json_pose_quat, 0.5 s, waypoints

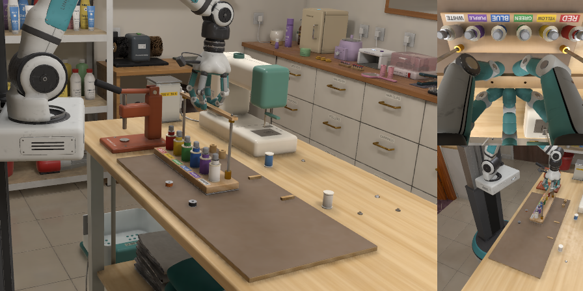R 508 145 1011, -7 -5 -100, 60 80 -8, 20, tips 0 -25 146, 21 -10 145, 5 17 142, -7 8 137, -19 0 142. Camera 179 -1447 1410, 21 93 -31, 98 -21 5
{"arm": {"position": [0.508, 0.145, 1.011], "rotation": [0.025, -0.315, -0.948, 0.032], "gripper": 0.020, "thumb": [0.000, -0.025, 0.146], "index": [0.021, -0.010, 0.145], "middle": [0.005, 0.017, 0.142], "ring": [-0.007, 0.008, 0.137], "little": [-0.019, 0.000, 0.142]}}

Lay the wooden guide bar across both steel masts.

{"arm": {"position": [0.508, 0.145, 1.010], "rotation": [0.026, -0.318, -0.947, 0.029], "gripper": 0.059, "thumb": [0.000, -0.038, 0.147], "index": [0.036, -0.012, 0.146], "middle": [0.023, 0.032, 0.146], "ring": [-0.022, 0.029, 0.146], "little": [-0.037, -0.011, 0.146]}}
